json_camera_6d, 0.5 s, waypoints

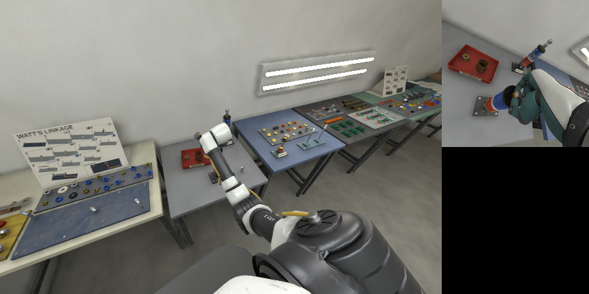R -16 18 803, -1 73 68, -2 -68 73, 3, tips 17 33 106, 18 60 108, 6 44 67, -10 40 60, -21 40 54. Base. Head -32 43. Camera 806, 0 -73 -68
{"arm": {"position": [-0.016, 0.018, 0.803], "rotation": [-1.000, 0.006, -0.021, -0.020, -0.679, 0.734], "gripper": 0.003, "thumb": [0.017, 0.033, 0.106], "index": [0.018, 0.060, 0.108], "middle": [0.006, 0.044, 0.067], "ring": [-0.010, 0.040, 0.060], "little": [-0.021, 0.040, 0.054]}, "base": [0.000, 0.000, 0.000], "head": [-0.560, 0.749]}

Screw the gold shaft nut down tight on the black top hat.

{"arm": {"position": [-0.017, 0.019, 0.801], "rotation": [-0.508, -0.589, 0.629, 0.861, -0.345, 0.373], "gripper": 0.000, "thumb": [0.018, 0.042, 0.101], "index": [0.020, 0.048, 0.102], "middle": [0.006, 0.044, 0.064], "ring": [-0.010, 0.042, 0.057], "little": [-0.021, 0.042, 0.052]}, "base": [0.000, 0.000, 0.000], "head": [-0.558, 0.749]}
